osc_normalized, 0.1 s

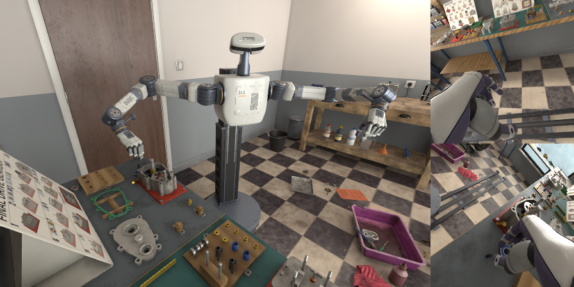R 180 -613 911, 0 1 -100, 74 68 1, 5, tips 15 32 125, 15 62 125, 6 43 74, -10 40 66, -21 39 60. L 533 380 1025, -19 -24 -95, -77 64 -1, 41, tips 15 -8 124, 15 -85 126, 7 -44 74, -10 -40 66, -22 -39 60. Base. Camera 1119 -567 1379, -85 32 -41, 35 94 1

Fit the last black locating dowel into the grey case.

[0.000, 0.000, 0.000, 0.000, 0.000, 0.000, 0.89, 0.000, 0.000, 0.000, 0.000, 0.000, 0.000, 0.000, 0.000, 0.000, 0.000, 0.000, 0.000, 0.000, 0.000, 0.000, 0.000, 0.000, 0.000, 0.000, 0.000, 0.000, 0.14, 0.000, 0.000, 0.000, 0.000, 0.000, 0.000, 0.000, 0.000, 0.000, 0.000, 0.000, 0.000, 0.000, 0.000, 0.000, 0.000, 0.000, 0.000]
